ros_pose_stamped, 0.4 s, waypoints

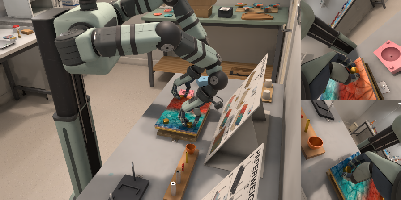R 435 -120 67, 0 0 -100, -100 -9 0, 20, tips 14 24 104, 17 57 106, 2 56 106, -10 48 102. L 382 100 67, -2 -1 -100, 100 7 -2, 20, tips 13 -22 104, 18 -54 105, 3 -55 106, -11 -48 102. Base. Camera 497 -1035 700, -19 85 -49, 98 18 -7
right_pose: {position: {x: 0.4353, y: -0.1204, z: 0.0673}, orientation: {x: 0.737, y: -0.676, z: -0.001, w: 0.003}}
right_gripper: {position: 0.0198}
right_thumb: {thumb_x: 0.0139, thumb_y: 0.0237, thumb_z: 0.1044}
right_index: {index_x: 0.0166, index_y: 0.0566, index_z: 0.1056}
right_middle: {middle_x: 0.0023, middle_y: 0.0555, middle_z: 0.1055}
right_ring: {ring_x: -0.0102, ring_y: 0.0484, ring_z: 0.1023}
left_pose: {position: {x: 0.3818, y: 0.0999, z: 0.0674}, orientation: {x: -0.680, y: -0.733, z: 0.008, w: 0.004}}
left_gripper: {position: 0.0198}
left_thumb: {thumb_x: 0.0127, thumb_y: -0.0220, thumb_z: 0.1040}
left_index: {index_x: 0.0185, index_y: -0.0538, index_z: 0.1054}
left_middle: {middle_x: 0.0032, middle_y: -0.0549, middle_z: 0.1056}
left_ring: {ring_x: -0.0105, ring_y: -0.0477, ring_z: 0.1021}
base: {forward: 0.0000, left: 0.0000, turn_left: 0.000}

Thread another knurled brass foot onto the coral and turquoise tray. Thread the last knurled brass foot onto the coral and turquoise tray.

right_pose: {position: {x: 0.4367, y: -0.1189, z: 0.0674}, orientation: {x: 0.876, y: -0.483, z: -0.002, w: 0.002}}
right_gripper: {position: 0.0365}
right_thumb: {thumb_x: 0.0129, thumb_y: 0.0151, thumb_z: 0.1043}
right_index: {index_x: 0.0177, index_y: 0.0667, index_z: 0.1053}
right_middle: {middle_x: 0.0031, middle_y: 0.0657, middle_z: 0.1046}
right_ring: {ring_x: -0.0102, ring_y: 0.0599, ring_z: 0.1023}
left_pose: {position: {x: 0.3810, y: 0.0989, z: 0.0672}, orientation: {x: -0.489, y: -0.872, z: 0.005, w: 0.002}}
left_gripper: {position: 0.0370}
left_thumb: {thumb_x: 0.0126, thumb_y: -0.0134, thumb_z: 0.1038}
left_index: {index_x: 0.0171, index_y: -0.0657, index_z: 0.1045}
left_middle: {middle_x: 0.0042, middle_y: -0.0630, middle_z: 0.1046}
left_ring: {ring_x: -0.0105, ring_y: -0.0612, ring_z: 0.1021}
base: {forward: 0.0000, left: 0.0001, turn_left: 0.000}
